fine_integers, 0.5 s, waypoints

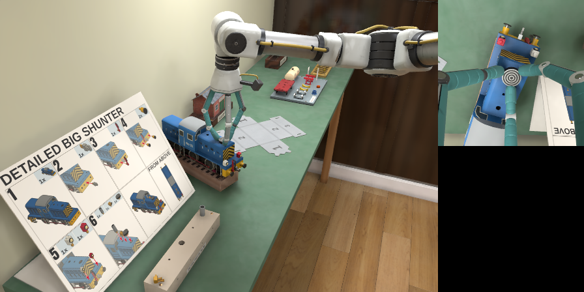R 644 -324 150, 3 1 -100, 43 90 2, 22, tips 0 -17 199, 16 9 199, -15 9 200. Base. Camera 241 507 676, 39 -77 -51, -89 -45 1
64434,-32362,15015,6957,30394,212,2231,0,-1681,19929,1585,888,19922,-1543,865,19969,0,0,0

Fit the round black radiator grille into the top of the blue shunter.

64453,-32353,14916,6957,30401,208,3091,0,-2150,19947,1957,1079,19953,-1931,1085,19987,4,-3,2
